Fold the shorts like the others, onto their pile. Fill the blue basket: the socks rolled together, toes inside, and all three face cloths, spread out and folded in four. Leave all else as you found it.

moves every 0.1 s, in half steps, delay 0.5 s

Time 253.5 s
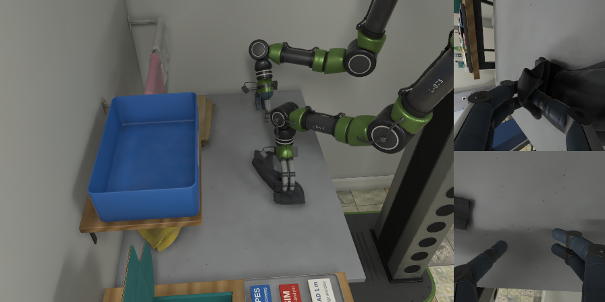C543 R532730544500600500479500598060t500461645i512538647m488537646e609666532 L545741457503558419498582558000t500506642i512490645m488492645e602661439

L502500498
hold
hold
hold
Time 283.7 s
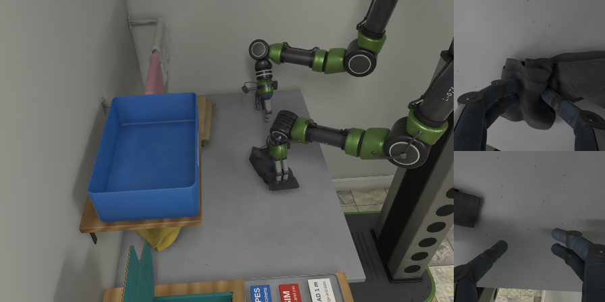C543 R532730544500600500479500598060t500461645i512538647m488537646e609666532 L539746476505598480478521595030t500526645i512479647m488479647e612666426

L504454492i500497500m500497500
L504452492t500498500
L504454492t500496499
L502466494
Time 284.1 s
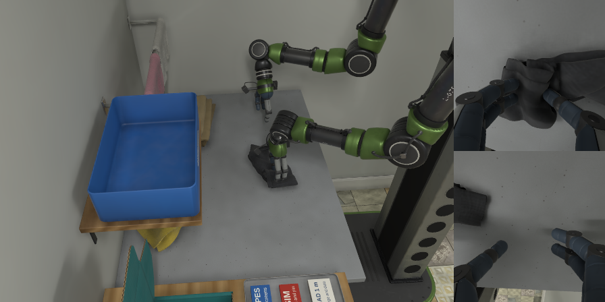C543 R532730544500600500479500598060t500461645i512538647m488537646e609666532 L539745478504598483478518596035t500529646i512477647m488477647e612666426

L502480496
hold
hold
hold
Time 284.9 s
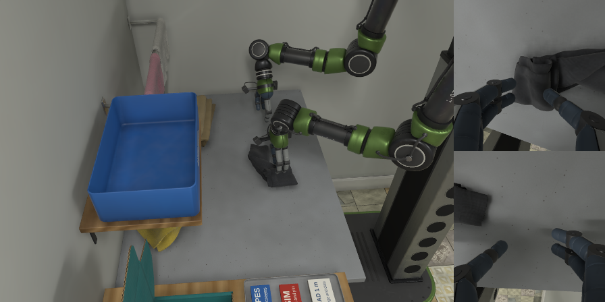C543 R532730544500600500479500598060t500461645i512538647m488537646e609666532 L539734477504599483479517596037t500528645i512474647m488473647e614666424

L492518531508474502500t500503500i500497500m500497500
L492522531508474502500t500503500i500497500m500497500
L494524526506476504500
L497528516504482502500
L500530508502490502500
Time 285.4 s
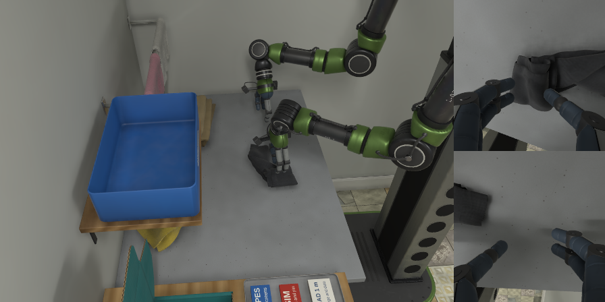C543 R532730544500600500479500598060t500461645i512538647m488537646e609666532 L539735479504599485473516595042t500530646i512471647m488471647e614666425

L502532502
L502532500
L502528498
L502522498
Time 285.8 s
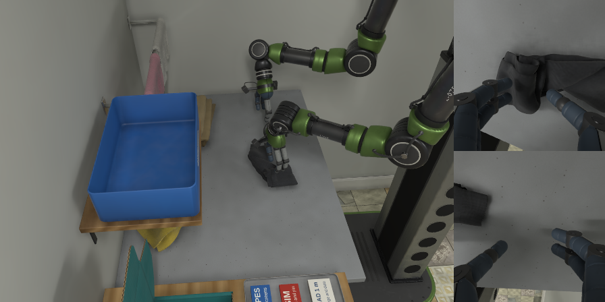C543 R532730544500600500479500598060t500461645i512538647m488537646e609666532 L537739484505599489461512591047t500533645i512468647m488469647e612666426

hold
L502506498
hold
hold
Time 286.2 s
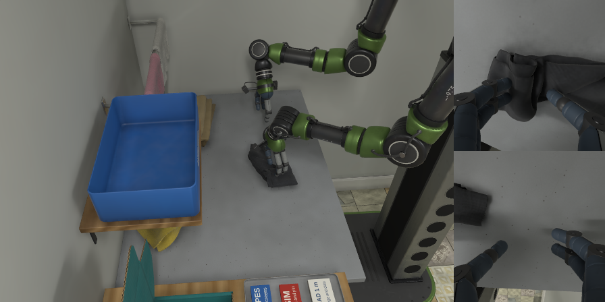C543 R532730544500600500479500598060t500461645i512538647m488537646e609666532 L537744484505599489459512590047t500533645i512468647m488468647e611665427

hold
L502500498498500500500t500498499i500502499m500502499
L502500496t500494499i500505499m500505499
L504500494496500498500t500499500i500501500m500501500
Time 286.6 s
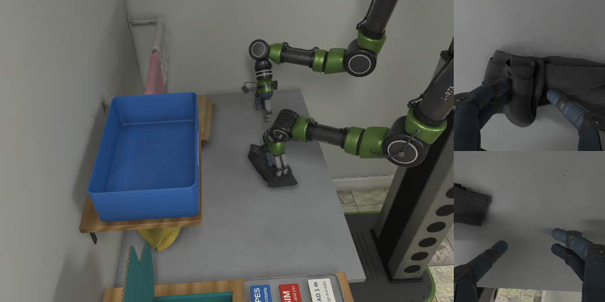C543 R532730544500600500479500598060t500461645i512538647m488537646e609666532 L537746484505599489459512590047t500533645i512468647m488468647e611665427

L504500494496500498500t500496500i500503500m500504500
L504498494496500498500
L504498494494500498500t500496500i500504500m500505500
L504498494494500496500t500496500i500504500m500505500
L504500494494500496500t500496500i500504500m500505500
L506500494494500496500t500496500i500504500m500505500
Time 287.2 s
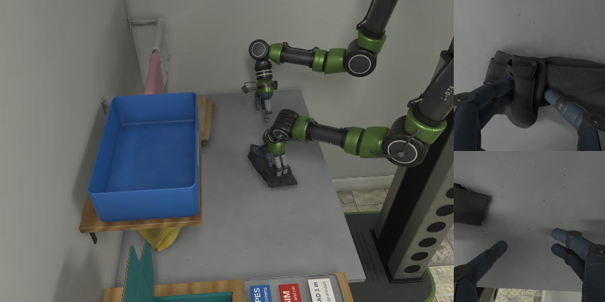C543 R532730544500600500479500598060t500461645i512538647m488537646e609666532 L538746483505599488459513590042t500530645i512471646m488471646e611665427

L506500494492500496500t500496500i500504500m500505500
L504498494490500497500t500496500i500504500m500505500
L504498494490500495500t500496500i500504500m500505500
L504498496490500495500t500496500i500504500m500504500
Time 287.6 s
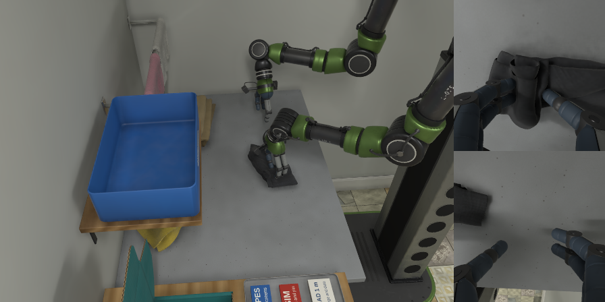C543 R532730544500600500479500598060t500461645i512538647m488537646e609666532 L538746482507599485459517590033t500526645i512475646m488476646e610665428

L504500496488500495500t500496501i500504501m500505500
L504500494486500493500t500496501i500504501
L504500494482500493500t500495500i500504500m500505500
L504500494479500491500t500494500i500506500
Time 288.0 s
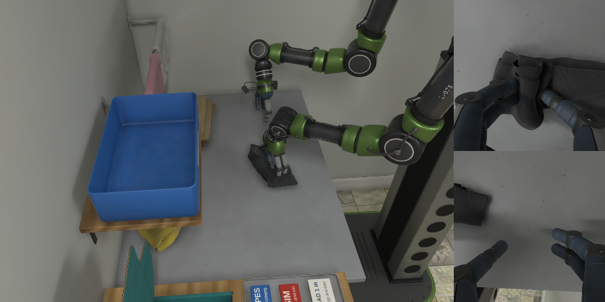C543 R532730544500600500479500598060t500461645i512538647m488537646e609666532 L538746481509598480460522589024t500521645i512479646m488481647e609665429

L502500496477500491500t500497499i500503499m500503499
L502500498484500493500t500492497i500507498m500507498
Lt500487495i500511496m500511496
Lt500486495i500511496m500512496
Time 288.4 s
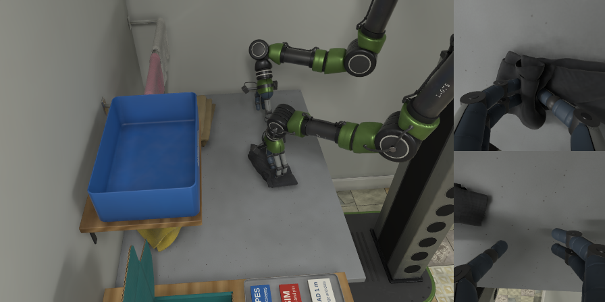C543 R532730544500600500479500598060t500461645i512538647m488537646e609666532 L539746481512596473460529587017t500518646i512483647m488485647e606664432

Lt500488495
hold
Li500511496
hold
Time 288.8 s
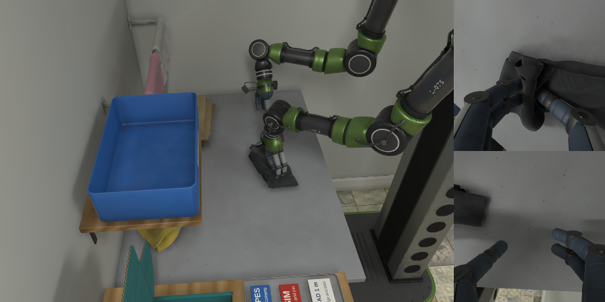C543 R532730544500600500479500598060t500461645i512538647m488537646e609666532 L539746480516591463462540583011t500514645i512485647m488487647e602662436

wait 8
L504496494496504498500
L504492492490506497500
L505488486486510493500
L507486482482512493500
L507486478479512491500m500511495
L507488476480514493500
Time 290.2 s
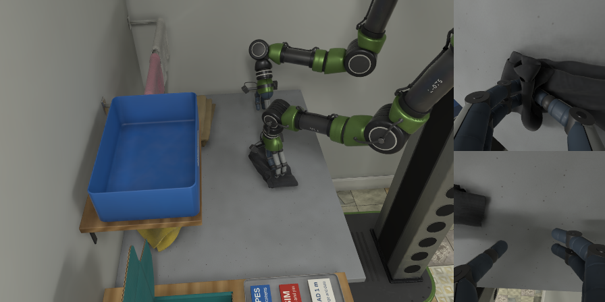C543 R532730544500600500479500598060t500461645i512538647m488537646e609666532 L539746480517591462463541583008t500512645i512486647m488487647e602662436

L507494476478514493500
L509502475478514493500
L509508475476514493500
L507512478476514493500
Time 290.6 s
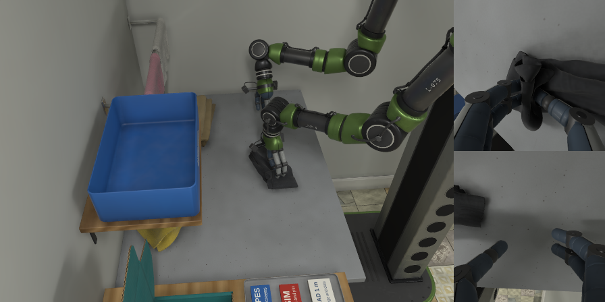C543 R532730544500600500479500598060t500461645i512538647m488537646e609666532 L540744477518586453469550581008t500512644i512486647m488487647e600661438

L505512480478512493500
L505512484482510495500
L503506490488506497500
hold
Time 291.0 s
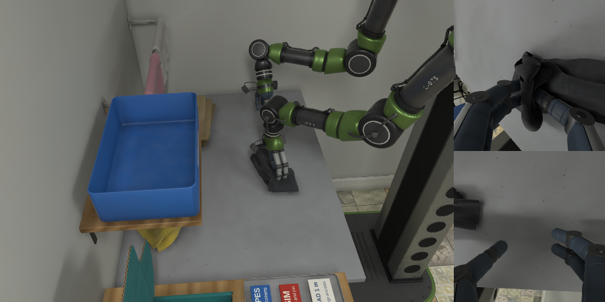C543 R532730544500600500479500598060t500461645i512538647m488537646e609666532 L541744473517579441477561576008t500511644i512486647m488487647e598660440

hold
hold
hold
L502498498516500503500t500491496i500510496m500510496
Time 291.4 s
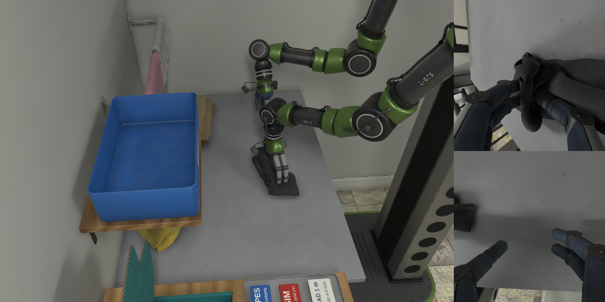C543 R532730544500600500479500598060t500461645i512538647m488537646e609666532 L541746470515572432484570570007t500511644i512486647m488487647e595658444

L502494498530500506500t500496499i500506498m500506498
L502490496539500508500t500503501i500501499m500500499
L504488496539500510500t500506502i500498500m500497500
L502488498535500508500t500505501m500497499
L502490500533502508500t500505500i500497499m500497499
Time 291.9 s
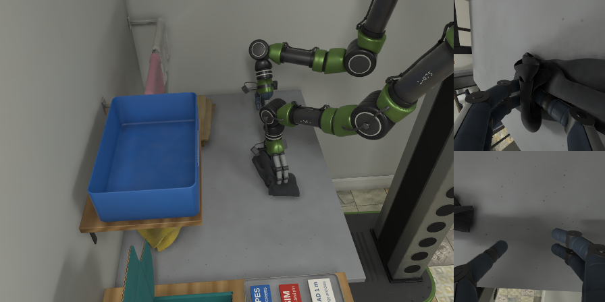C543 R532730544500600500479500598060t500461645i512538647m488537646e609666532 L541746470515572432484570570008t500511644i512486647m488487647e595658444

L500490502530502506500t500504500
L500490502528500506500t500505500i500498500m500497500
L500490500526500506500t500502500m500498500
L502492500522500505500t500499500
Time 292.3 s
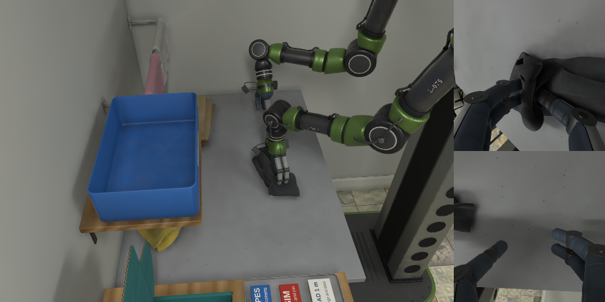C543 R532730544500600500479500598060t500461645i512538647m488537646e609666532 L541744470511585449481552583015t500517646i512484647m488484647e604663434

L502494500516500503500
Lt500499500
hold
hold
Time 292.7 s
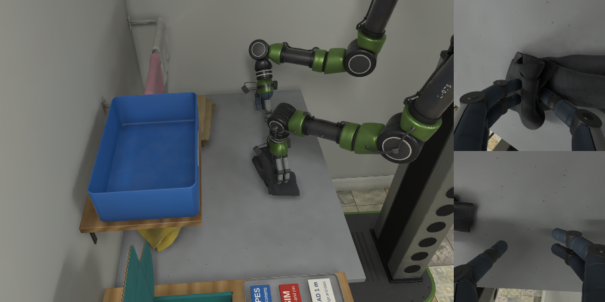C543 R532730544500600500479500598060t500461645i512538647m488537646e609666532 L541743471508593463480538591023t500522646i512481647m488481646e610665428

hold
R501500490498502500500t500502500i500499500m500499500 L504500496t500497499i500502499m500501500
R499502476496504500500t500507499i500495499m500495499 L504500494498500500500t500492497i500506498m500504499
R495508456494508500500t500505500i500495500m500495500 L504500492496498500500t500488496i500509497m500508498
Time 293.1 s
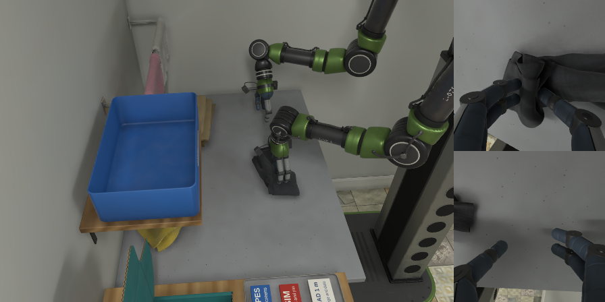C543 R532730544500600500479500598060t500461645i512538647m488537646e609666532 L541743471507595470480531593022t500520646i512481647m488481646e612666426

R492512436492510498500i500497500m500498500 L504500492492498498500t500488496i500510497m500509497
R491518418492512498500t500510499i500492499m500492500 L504500492490498499500m500508498
R488520405490512499500t500504500i500495500m500496500 L504500494486498497500t500493497i500508498m500507498
R488524397490512501500t500504500i500495500m500496500 L502502494484498497500
R488526395490512501500t500502500i500498500m500498500 L502502496482498497500t500493498m500507498
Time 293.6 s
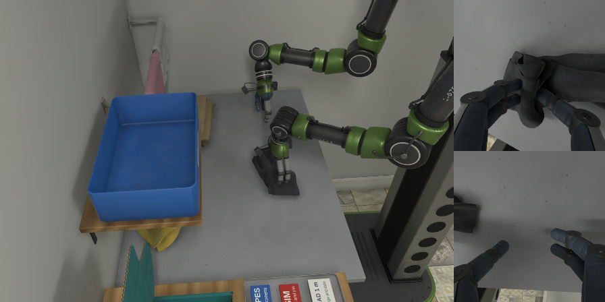C543 R531730541500600498481502598052t500466645i512535646m488534646e610666532 L541743471507595469480532593013t500514644i512485645m488484646e612666426

R490528396490512501500t500511498i500492499m500492499 L502500496486498497500t500492497i500508497
R490528404490512499500t500504501i500496501m500496501
R493530420490510499500t500502501i500496501m500496501 L502498498
R494528438492508500500t500501502i500496501m500497501
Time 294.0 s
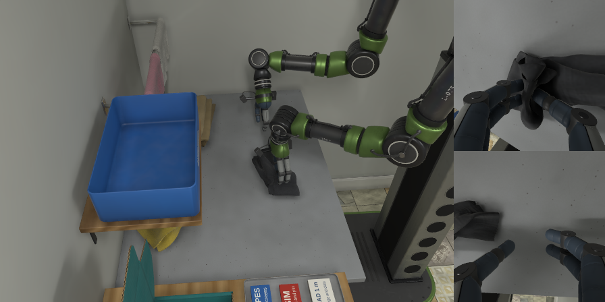C543 R529734527501600494487506599041t500471645i512529646m488529646e610666530 L542743470509592463479538590008t500512643i512487646m488486645e611665428

R498530458t500501500i500498500m500499500
R500532472t500507498i500494498m500494498
R501534482t500503500i500496500m500496500
R503534486t500503499i500497499m500497499
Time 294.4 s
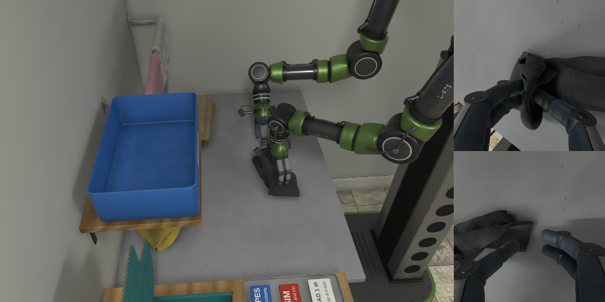C543 R528738511501599488494512599031t500477645i512524647m488525647e610666529 L542743469510590457479544587008t500511643i512487646m488486646e609665429

R501530490t500510497i500492498m500493498
R502524492t500519492i500485495m500485495
R502514496t500519491i500484494m500485494
Rt500512495i500489496m500489497
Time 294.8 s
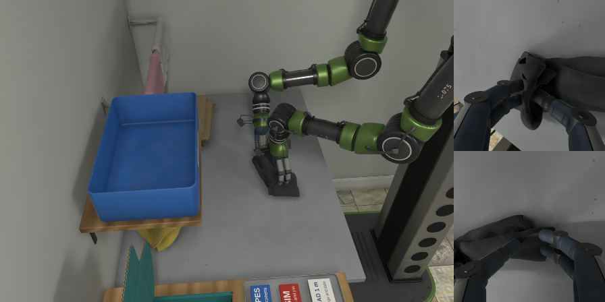C543 R527744506501599486496514599021t500481644i512519646m488520646e609666528 L542743469510590457479544587008t500511643i512487646m488486646e609665429

Rt500501501i500497500m500497500
Rt500496504i500501502m500501502
Rt500495504i500502502m500503502
Rt500495503i500503502m500503502
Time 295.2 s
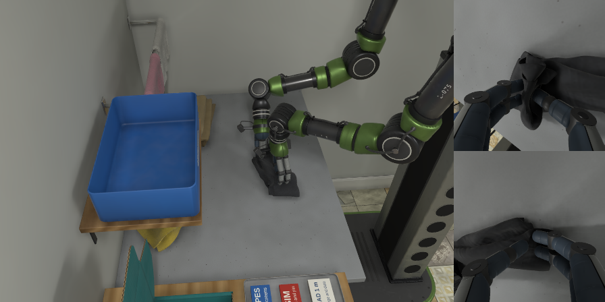C543 R527748504501599486496514599000t500497639i512507642m488508642e607666528 L542743469510590457479544587008t500511643i512487646m488486646e609665429

Rt500495503i500503502m500503502
Ri500503502m500504502 L502498494
Rt500497502i500504502m500504502 L503496490502502502500
Rt500497502 L505496480504504502500
L506494472504506502500
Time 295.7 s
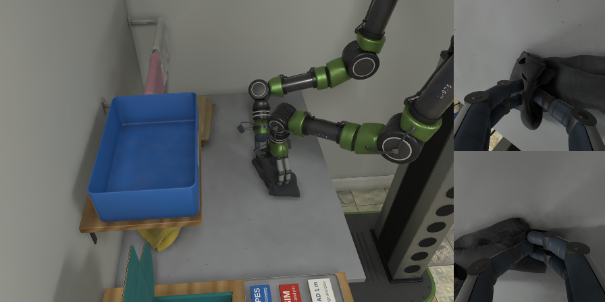C543 R527748504500599486496514599000t500495642i512507644m488508643e607666528 L542743469510590457479544587008t500511643i512487646m488486646e609665429

L508494465504506500500
Rm500503502 L508494463504506500500
L508498465500504500500
L508502465496502500500
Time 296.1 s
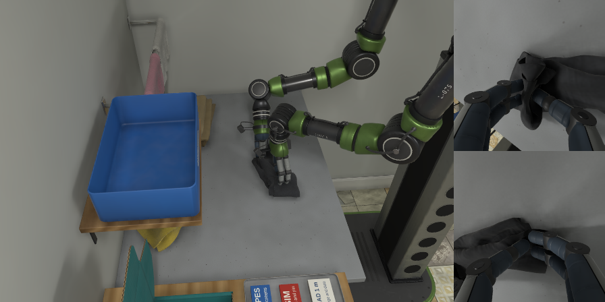C543 R527748504500599486496514599000t500491644i512508644m488509644e607666528 L542743468510590458479543588008t500511643i512487646m488486646e610665428

L506504466492502498500
L506506468492502498500
L506506472492502498500
L507506478492502498500
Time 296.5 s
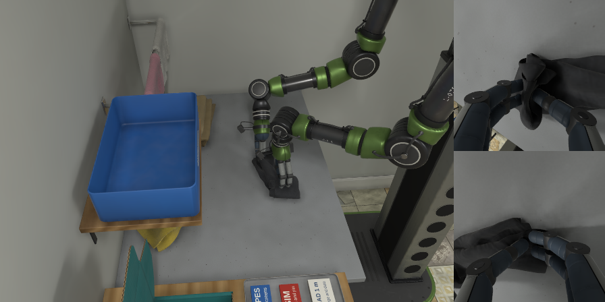C543 R527748504500599486496514599001t500490645i512508645m488509645e607666528 L543742463508591460482541589008t500511643i512487646m488486646e614666425

Lm500508497
hold
hold
hold
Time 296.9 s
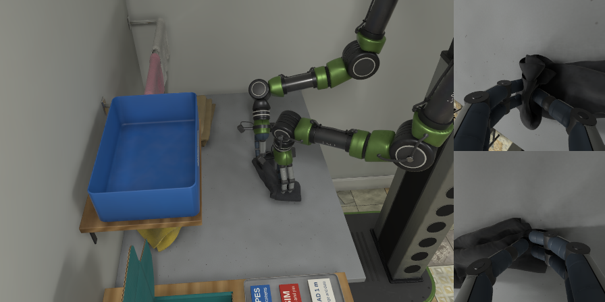C543 R527748504500599486496514599001t500490645i512508645m488509645e607666528 L544743458508590456483544588008t500511643i512487646m488486646e615666424

hold
hold
L500500500
hold
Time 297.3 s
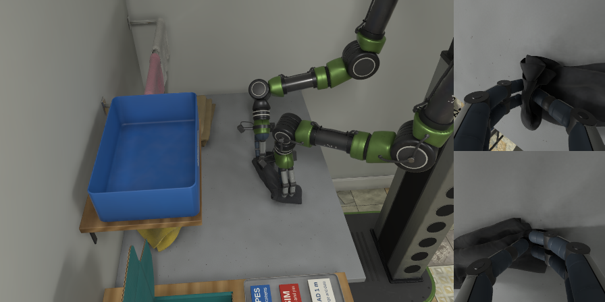C543 R527748504500599486496514599001t500490645i512508645m488509645e607666528 L544744455508588454484547587008t500511643i512487646m488486646e615666424

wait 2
R502488502
R502474506
R503456512
R503446520i500501501
R504446534t500497500i500502501m500502500 L502500500494500498500
R503450554498498500500t500496500i500503500m500503500 L502502502486500499500
R507456582498496498500t500490500i500509500m500509500 L502504504478500497500
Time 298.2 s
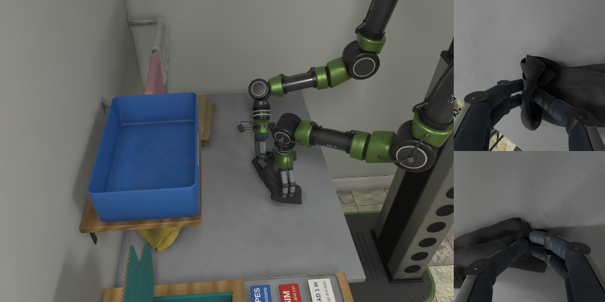C543 R527747504500599486496514599004t500490645i512510646m488511646e608666528 L544744456508588454484547587008t500511643i512487646m488486646e615666424

R508460606498494498500t500495500i500504500m500504500 L500506504472500496500
R511462626498492498500t500491500i500509500m500508500 L500506506468500494500
R512464636498492500500t500496500i500505500m500504500 L500508504466500494500
R514468635498492500500t500493500i500508500m500507500 L500508504464500494500
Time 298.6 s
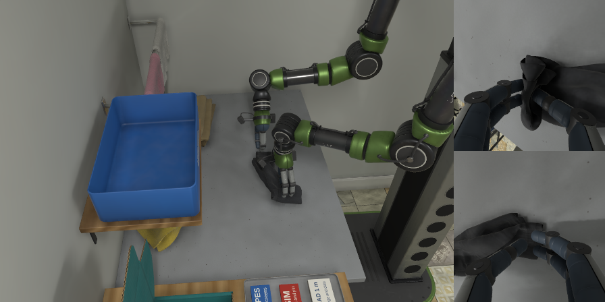C543 R527738509500599486495514599008t500487645i512512646m488513646e611666529 L544744456509587451484549586008t500511643i512487646m488486646e614666425

R515474625498492500500t500496500i500504500m500504500 L500508504466500494500
R512480601t500494500i500506500m500506500 L500506504470500494500
R508486576500494498500 L502504502476500495500
R507490544500496498500 L502502500484500497500t500493498
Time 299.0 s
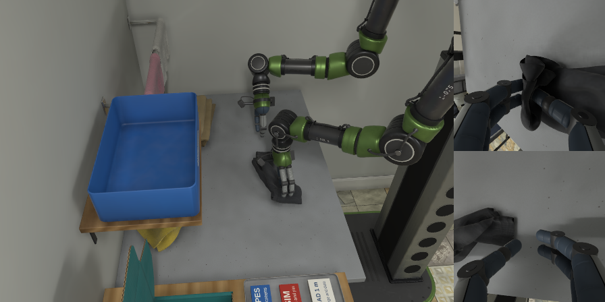C543 R528732528501599484492516598025t500478645i512520646m488520646e609666531 L544745456511577438486563576008t500511643i512487646m488486646e608664430

Li500509497
hold
hold
hold
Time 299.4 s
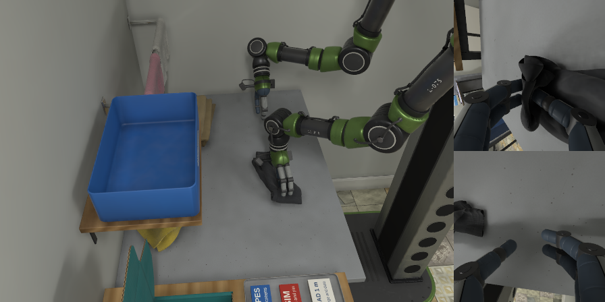C543 R530729546501598483488517598037t500472645i512526646m488526646e605665536 L544746457514564425488576563008t500511642i512486646m488486646e600661438

hold
hold
hold
hold
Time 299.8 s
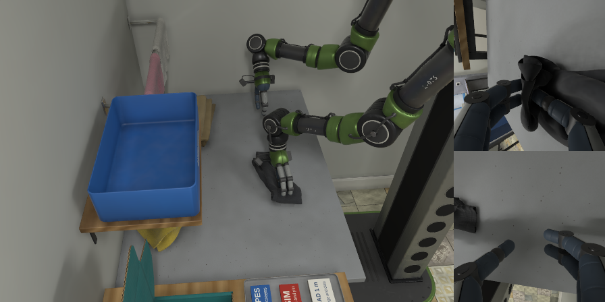C543 R531728548502598483487518598039t500471645i512528646m488528646e604665537 L544746457514562423489579561007t500510643i512486646m488486646e598660440

R502498496 L502500496
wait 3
L502498500516500503500
L502496500532500506500t500494498i500509497m500507498
L502494502541500508500t500496499i500507497m500506498
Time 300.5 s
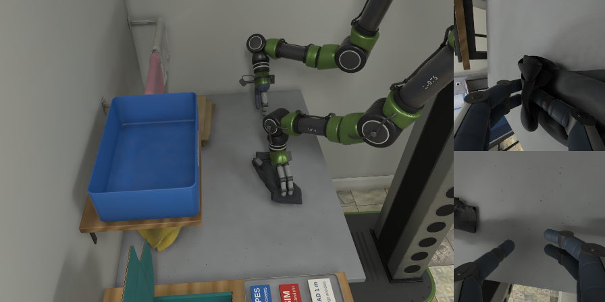C543 R531728548502598483487517598039t500471645i512528646m488528646e604665537 L544746456514562423489579561007t500510643i512486646m488486646e598660440

R502498498 L502494502541500508500t500497499m500505498
L500494504537500508500t500499500i500504499m500504499
L498496506532500506500t500504501i500500499m500500499
L498496506530500506500t500506502i500497501m500498501
L500498506528500506500t500507501i500495500m500496500
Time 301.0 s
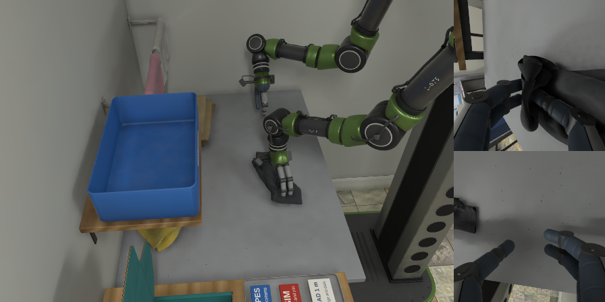C543 R530728548502598483487517598039t500471645i512528646m488528646e604665536 L544746457513569429488572568008t500511643i512486646m488485646e604663434

L500498506526500504500t500506501i500495500m500496500
L500498506524500505500t500503500i500497500m500497500
L500496504526500504500
L500494502530500506500
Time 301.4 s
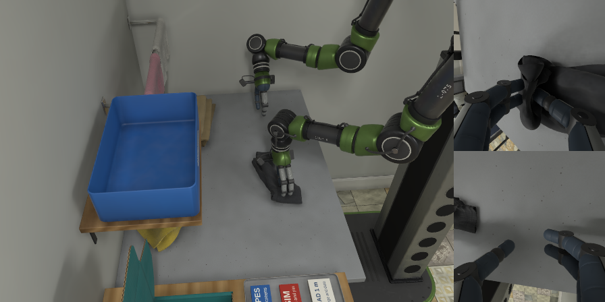C543 R531728548502598483487517598039t500471645i512528646m488528646e604665537 L544745458510583445485556581012t500514644i512485646m488485646e610665428

L500494500535500508500t500496499i500503499m500503499
L502494500537500508500t500492497i500506498m500506498
L502494500537500508500t500490497i500508498m500508498
L502494498539500508500
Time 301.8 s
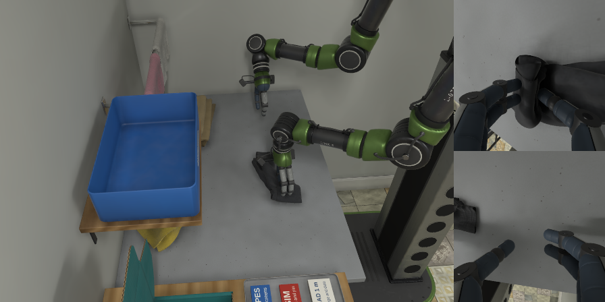C543 R531728548502598483487517598039t500471645i512528646m488528646e604665537 L543745460508590457484543589022t500520645i512481646m488481646e614666424

L502496498539500508500t500497499
L502496498536500506500t500499500i500502500m500502500
L502496500526500504500t500501501i500501500m500500501
Lt500501501i500500501
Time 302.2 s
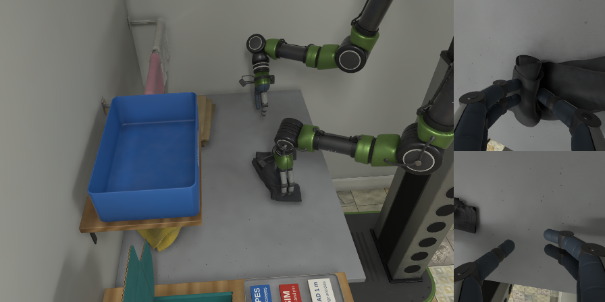C543 R531728548502598483487517598039t500471645i512528646m488528646e604665537 L543745460504597475482525595014t500515644i512484645m488484645e620667420

L502498500506500502500t500501501m500499500
hold
hold
Lt500500501
